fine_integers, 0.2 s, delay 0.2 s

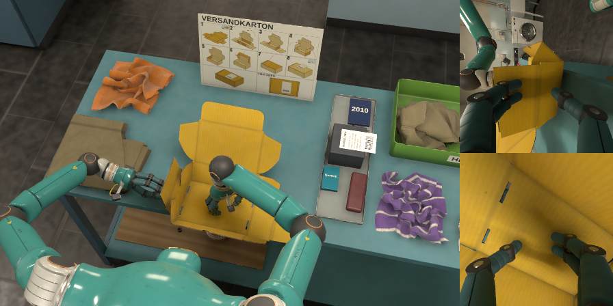R 461 -37 819, 0 0 -100, -54 84 0, 46, tips 0 -32 145, 12 31 146, -12 32 146. L 434 166 885, -7 -95 -30, 2 30 -95, 46, tips 0 32 145, 12 -31 146, -12 -31 147. Base. Camera -241 -281 2287, 52 16 -84, 22 -97 -5
46066,-3673,81922,8802,-30140,51,4633,0,-3192,14542,1152,3116,14620,-1151,3186,14610,43396,16586,88491,-922,-24991,18250,4600,0,3235,14524,1151,-3100,14634,-1152,-3051,14681,0,0,0

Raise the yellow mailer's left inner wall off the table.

45723,-3920,80652,8846,-30041,381,5286,0,-3183,14587,1151,3239,14844,-1151,4222,14815,44822,11860,89220,-353,-27619,14552,4669,0,3255,14559,1151,-3065,14673,-1152,-3295,14688,-1,-7,-1
